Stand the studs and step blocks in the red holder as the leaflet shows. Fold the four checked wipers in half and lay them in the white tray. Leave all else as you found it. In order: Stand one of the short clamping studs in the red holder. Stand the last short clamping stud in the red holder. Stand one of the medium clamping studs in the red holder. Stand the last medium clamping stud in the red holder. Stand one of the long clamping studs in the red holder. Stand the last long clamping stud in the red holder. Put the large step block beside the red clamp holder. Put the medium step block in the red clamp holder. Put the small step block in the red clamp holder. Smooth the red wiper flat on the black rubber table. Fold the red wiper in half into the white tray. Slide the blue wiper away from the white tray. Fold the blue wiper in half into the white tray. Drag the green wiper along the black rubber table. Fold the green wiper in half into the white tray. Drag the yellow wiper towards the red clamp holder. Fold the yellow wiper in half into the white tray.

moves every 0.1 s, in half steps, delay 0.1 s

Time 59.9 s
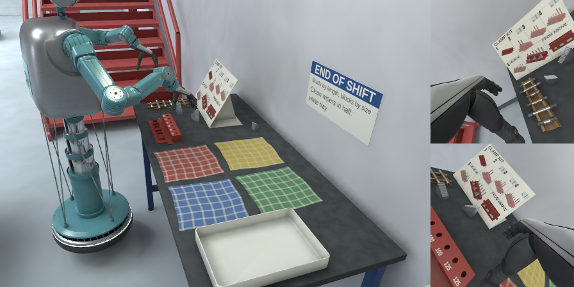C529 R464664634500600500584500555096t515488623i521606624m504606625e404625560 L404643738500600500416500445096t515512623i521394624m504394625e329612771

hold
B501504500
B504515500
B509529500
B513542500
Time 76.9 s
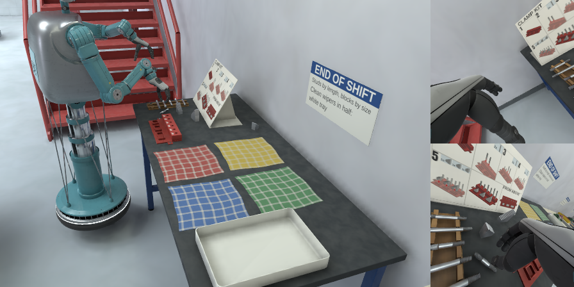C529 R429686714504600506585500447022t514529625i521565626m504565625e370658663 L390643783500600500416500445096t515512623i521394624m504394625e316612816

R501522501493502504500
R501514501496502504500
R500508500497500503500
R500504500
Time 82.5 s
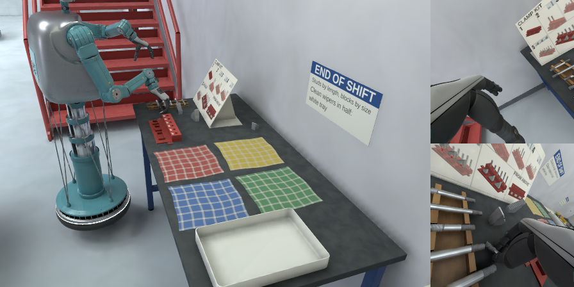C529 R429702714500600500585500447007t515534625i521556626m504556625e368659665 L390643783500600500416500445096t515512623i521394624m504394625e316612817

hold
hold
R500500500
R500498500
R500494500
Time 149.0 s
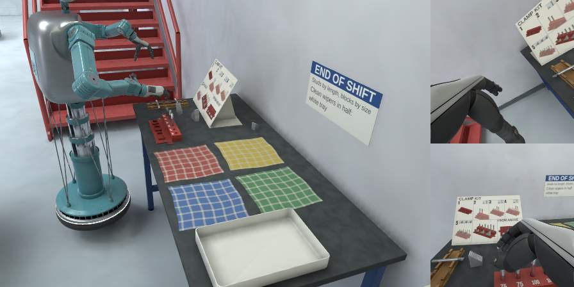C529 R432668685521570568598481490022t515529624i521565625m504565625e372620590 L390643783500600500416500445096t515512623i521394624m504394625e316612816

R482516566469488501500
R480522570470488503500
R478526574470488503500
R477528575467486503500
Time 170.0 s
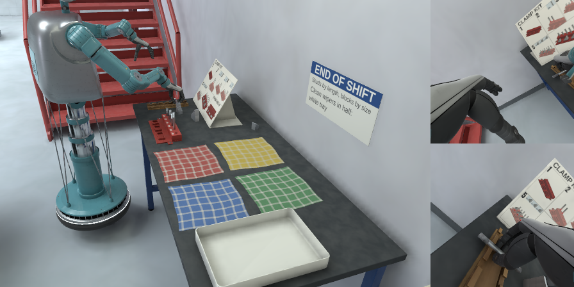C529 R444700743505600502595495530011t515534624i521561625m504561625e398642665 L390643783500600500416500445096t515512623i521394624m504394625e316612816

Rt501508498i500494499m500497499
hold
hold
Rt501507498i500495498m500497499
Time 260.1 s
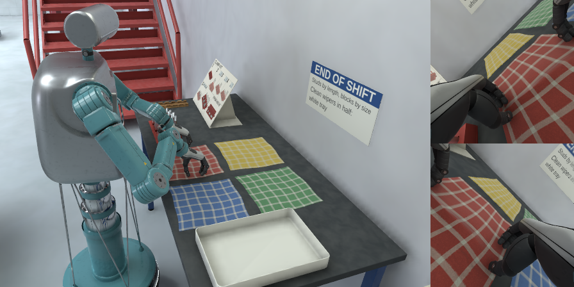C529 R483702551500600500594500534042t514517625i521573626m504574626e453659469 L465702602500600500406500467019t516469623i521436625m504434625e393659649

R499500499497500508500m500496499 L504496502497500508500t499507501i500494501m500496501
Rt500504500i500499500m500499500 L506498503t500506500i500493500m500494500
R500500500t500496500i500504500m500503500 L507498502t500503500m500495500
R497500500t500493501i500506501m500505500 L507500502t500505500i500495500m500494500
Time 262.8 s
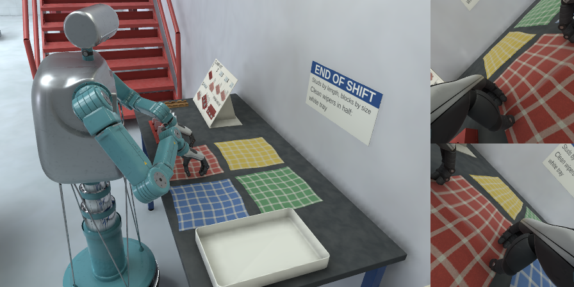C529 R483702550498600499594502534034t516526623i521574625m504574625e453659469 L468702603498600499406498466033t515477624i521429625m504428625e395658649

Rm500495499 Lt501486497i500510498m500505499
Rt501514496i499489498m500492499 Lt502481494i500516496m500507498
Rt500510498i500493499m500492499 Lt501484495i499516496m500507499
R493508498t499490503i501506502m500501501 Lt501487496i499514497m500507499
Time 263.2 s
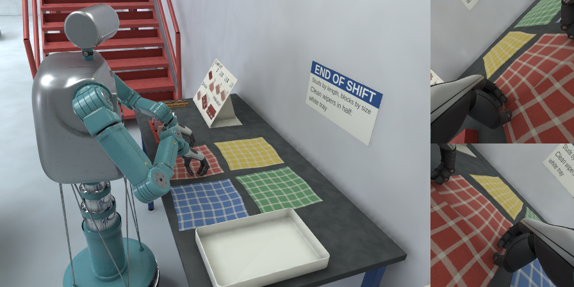C529 R483702550498600499594502534016t517537621i520563623m504573624e453659469 L468702603498600499406498466014t516463621i521434624m504433624e395658649

R494510500t499493503i501504502m500500501 L496506498t500495499i500506499
Rt499486504i500507502m500497502 L496508498t500500501i500502500
Rt499495502m500502502 L499510499t499503502i500501501m500503501
R496510498t500501501i500501501m500500501 Lt499505503i500499501m500502501
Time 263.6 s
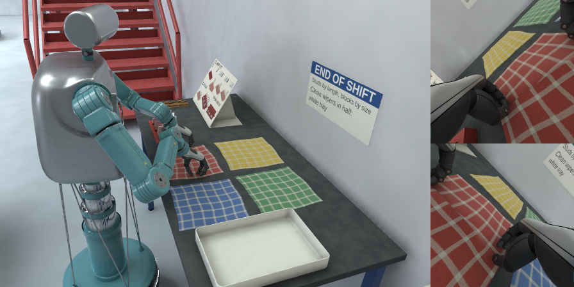C529 R483702550498600499594502534020t516532623i521563624m504571624e453659469 L467702603497600499406497467000t517455619i521444622m504438623e395658649

Rt500505499i500499500 L496510498t499507503i500497502m500501502
R496510498t501509498i500496499m500498500 Lm500500501
Rt501510497i500494498m500497499 Lt499508503i500494502m500498502
Ri500494499m500497500 L496512498t499511503i501492502m500497502
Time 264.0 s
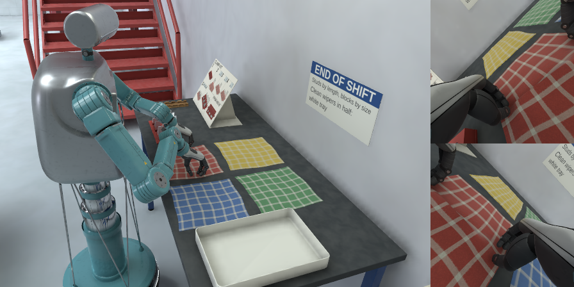C529 R483702550498600499594502534019t516534623i521564625m504571624e453659469 L467702603498600499406497467001t516459621i520445623m504439624e395658649

Rt500503499i500497500 Lt499511503
Lt499513503i501491502m500496502
R496510498t499490503i500505502m500498501 L496512498i501493502m500497502
Rt499494502i500502501m500500501 L496510498t499514503i500492502
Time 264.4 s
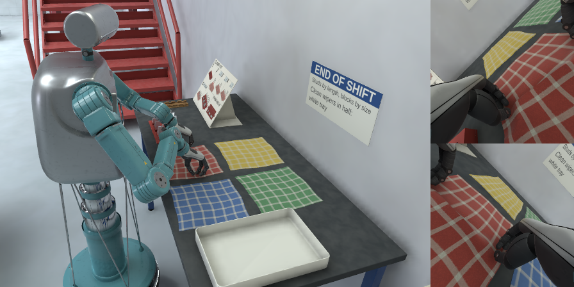C529 R483702550498600499594502534009t516540621i521559624m504570624e453659469 L467702603498600499406497467006t516461622i521441624m504439624e395658649

Rt500503499i500497499m501498500 Lt499514504i500492503
Rt501513496i500493498m501496500 Lt499515504
Rt501511497 L497512500t500511502i500493502m500497502
Rt502514495i500491497m500493499 Lt500498500i500498501m500499501
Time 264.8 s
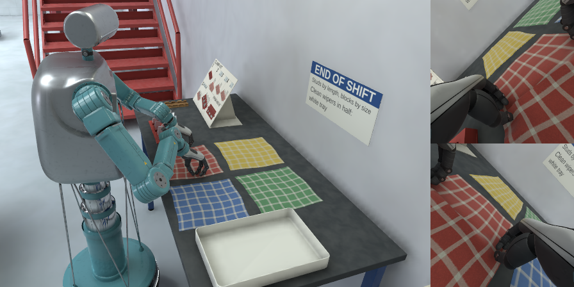C529 R483702550498600499594502534005t516543621i521556623m504570624e453659469 L467702602497600499406497467018t515472625i521439625m504438625e395658649

Rt501512495i500492497m500492499 L497510500t501489497i500503499m500502499
Lt502483496i500506498m500503499
R500500500500500500500t500494503i500502501m500500501 L501500501500500500500t502483495i500507498m500504499
R500500500t501502500i499496499m500498500 L500500500t501489497
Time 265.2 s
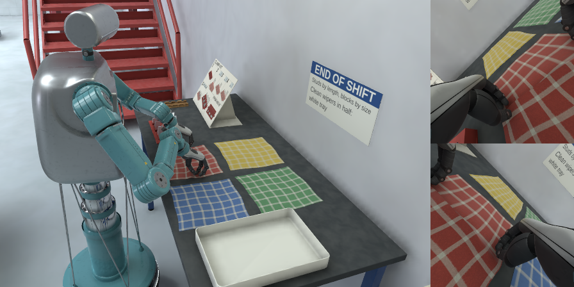C529 R483702550498600499594502534000t516547620i521555623m504567624e453659469 L467702602497600499406497467007t516462623i521441624m504440624e395658649

Rt502511496i499490497m500496499
Rt502514494i499489496m500495498 Li500503499
Lt500497499m500502500
Rt500486504i500507502m500498502 Lt500499500i500501500m500501500
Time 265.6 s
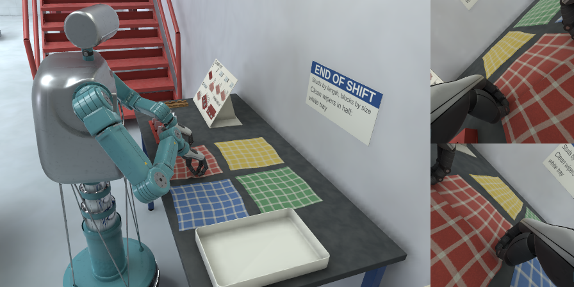C529 R483702550498600499594502534000t515547621i521555624m504563623e453659469 L467702602497600499406497467000t516456621i521445624m504442624e395658649

R500500500t500485504i500509502 Lt500500501
R500496500i501510502 L500496500t500503501i500499500m500498500
R500494500t500492501i501510501m500501501 L500492500501500499500t500509502i500496501m500496501
R500488500501500499500i500505500 L500488500t499511502i500494501m500495501
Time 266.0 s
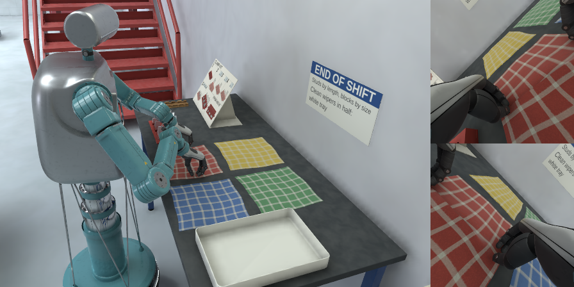C529 R483701550498600499594502534015t515533624i521564626m504562625e453659469 L467701602498600499406498467001t516459623i521443624m504442624e395658649

R500486500t500496500i500501500m500503500 L499486501500500497500t499510501m500496501
R499486499t500496500m500503500 L499488501500500497500t500507501i500496501m500496501
R499492501t500496500i500501500m500504500 L500492500t500505500i500497500m500497500
R499496501t500495500i500502500m500504500 Lt500504500i500496500m500497500
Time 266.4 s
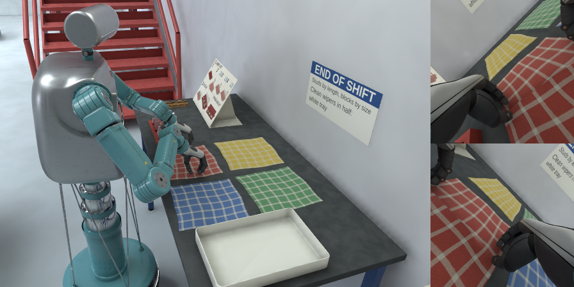C529 R483699550499600500594501534021t515529624i521566626m504564625e454659469 L467699603499600499406499467016t515469624i521438625m504437625e395658650

hold
Rm500502500
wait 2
Rt500497500i500503500m500503500 Lt500502500i500498500m500498500
hold
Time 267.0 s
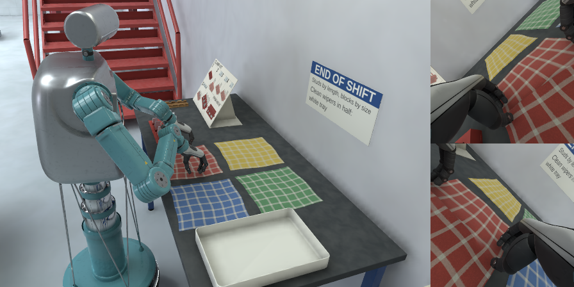C529 R483699550499600500594501534028t515525624i521568626m504568625e454659469 L467698602499600499406499467022t515472624i521434625m504435625e396658649

R499500499 Lm500498500
hold
Rt501497500i500503500m500503500 Lt500503500i500498500m500497500
Lm500498500
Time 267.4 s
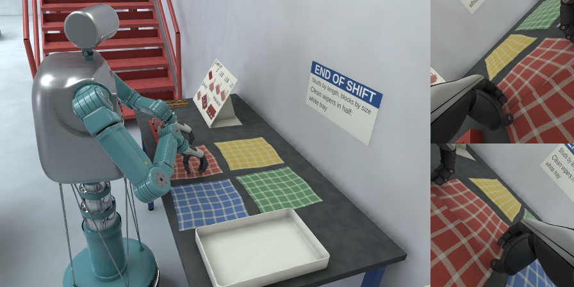C529 R483698550499600500594501534034t514523624i521571626m504571625e454659469 L467698602499600499406499467026t515473624i521432625m504433625e396658649

hold
hold
Rt500497500i500503500m500503500 Lt500502500i500498500m500498500
Rt500497500i500504500
Rt500497500
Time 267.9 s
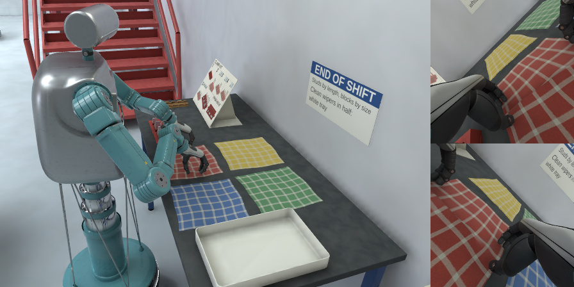C529 R483698550499600500594501534041t515519624i521575626m504575625e454659469 L467698602499600499406499467031t515476624i521430625m504430625e396658649

Rm500501500
Rt500497500i500502500m500503500 Lt501503500i500498500m500498500
R497500500t500497500i500503500m500503500
Rt500497500
hold
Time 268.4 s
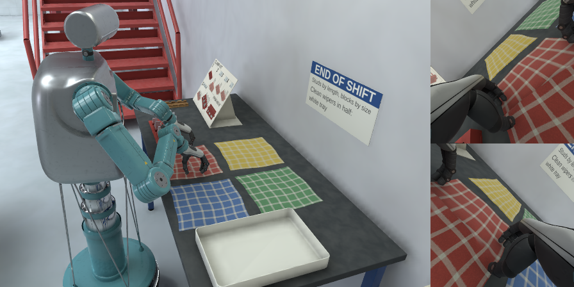C529 R483698550499600500594501534049t515515624i521579626m504579626e454659469 L467698602499600499406499467037t515479624i521427625m504427625e396658649

Rt500497500i500502499m500503499 Lt500502500i500498500m500497500
Rt500497500i500503499
Rm500503500
hold
Rt500497500i500503500m500503500 Lt500502500i500498500m500498500
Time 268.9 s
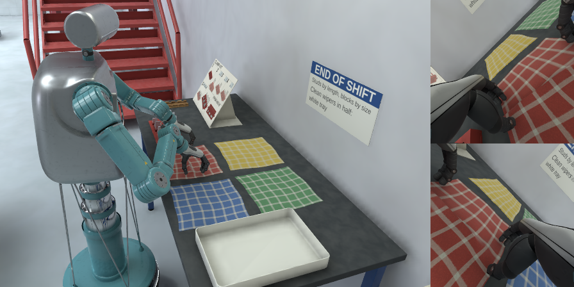C529 R482698550499600500594501534056t515512624i521582625m504582625e454659469 L467698602499600499406499467041t515481624i521425625m504425625e396658649

R499500499t500497500m500503500
Rt500497500 Li500498500
hold
Rt500497500i500503500m500503500 Lt500503500i500497500m500498500
Rt500497500 Li500498500
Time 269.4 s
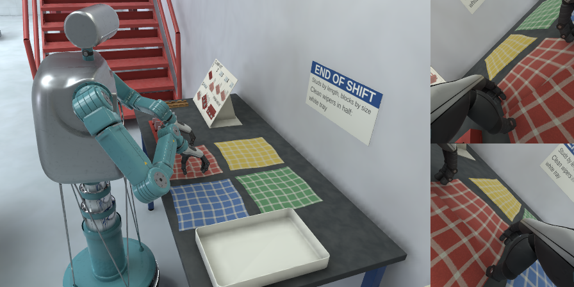C529 R482698550499600500594501534062t515509624i522585625m504585625e453659469 L467698602499600499406499467045t515483624i521423625m504423625e396658649

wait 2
Rt500497500i500503500m500503500 Lt500502500i500498500m501498500
Rt500496500
R497500500 Li500498500
Lm500499500
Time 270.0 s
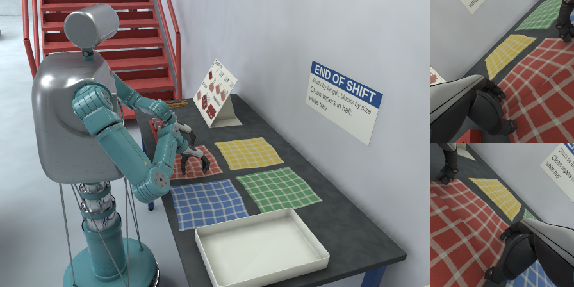C529 R482698550499600500594501534072t515504624i522590625m504590625e453659469 L467698602499600499406499467052t515487624i521420625m504419625e396658649

Rt500497500i500503500m500503500 Lt500503500i500497500m500498500
Ri500504500m500504500
hold
hold
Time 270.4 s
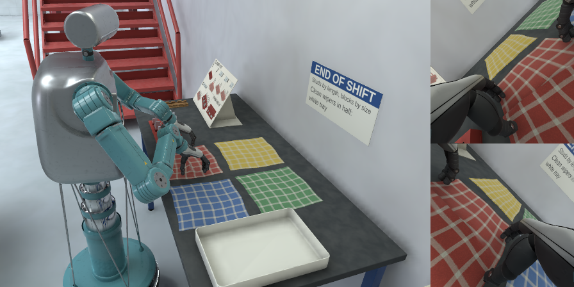C529 R482698550499600500594501534078t515501624i522593625m504593625e453659469 L467698602499600499406499467056t515489624i521417625m504418625e396658649

Rt501497500i499503500m500503500 Lm500499500
R500502500 L500502500
R499506499t500497500 L500506500t500501500i500499500m500498500
R499510499t500497500i500503500m501503500 L500508500
R499510499 L500510500
R500508500m500502500 L500508500
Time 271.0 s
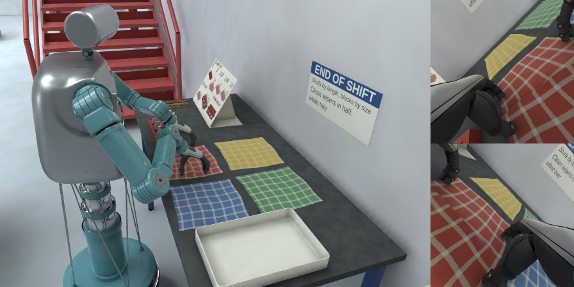C529 R482700550499600500594501534086t515497624i521597625m504597625e453659468 L467699602499600499406499467059t515490624i521416625m504416625e395658649

L500506500
R499502501
hold
R500500500
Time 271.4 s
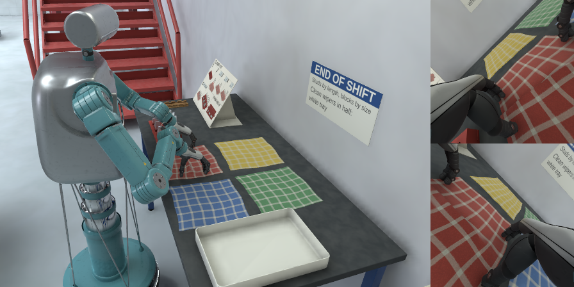C529 R482701550499600500594501534089t515495624i521599625m504599625e452660468 L467701602499600499406499467059t515490624i521416625m504416625e395659649

hold
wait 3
R500504500 L500502500
R500506500 L500504500
R500506500 L500506500
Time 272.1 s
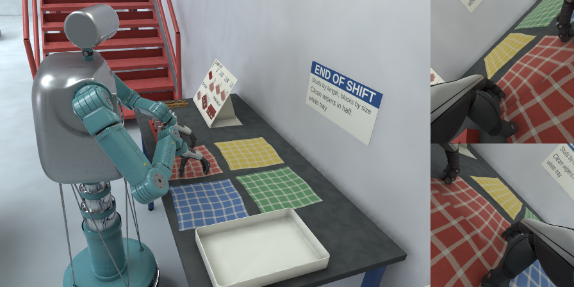C529 R482701550499600500594501534089t515495624i521599625m504599625e452660468 L467701602499600499406499467059t515490624i521416625m504416625e395659649

R500506500 L500506500
R500506500 L500506500
R500506500 L500508500
R500506500500502500500 L500510500
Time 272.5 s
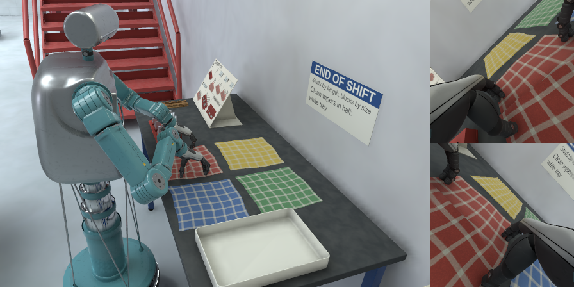C529 R482702550499600500594501534089t515495624i521599625m504598625e452660468 L467702603500600500406500467059t515490624i521416625m504416625e395659649

Rt500498500i500501500m501502500 L497508500t500503500i500497500m500496500
R499506499499500501500m501503500 Lt500505501i500493501m500493501
Rm501503501 Lt501506501m500493501
Li500493500m499493501
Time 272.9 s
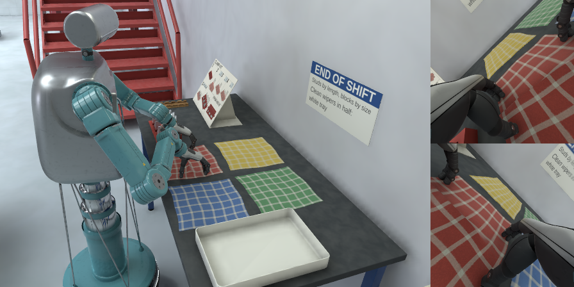C529 R482702550500600500594500533091t515494624i521600625m504599625e452660468 L467702602500600500406500467063t515493624i521415626m504414625e394659649

Rm500503501 L501508501t501503500i500493500m499493501
Li500492499
Rt500499500i500502500m500505500 L503506503t501506499i500490498m500489500
Rm500506500 Lt501507499i500492498m500487500
